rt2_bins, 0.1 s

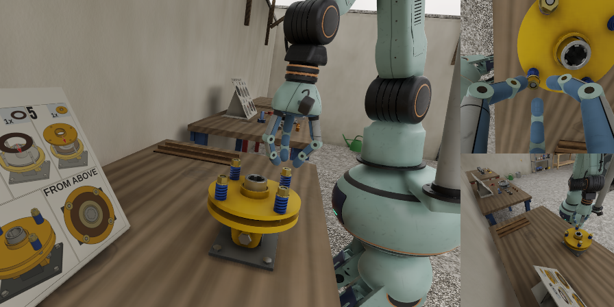R 229 266 993, 1 1 -100, 94 -34 1, 29, tips 0 -23 146, 19 11 146, -20 12 147. Base. Camera 230 812 1145, 20 -94 -28, -97 -24 11

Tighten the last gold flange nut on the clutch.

0 141 141 131 132 123 142 202 128 128 128 128 128 128 128 128 128 128 128 128
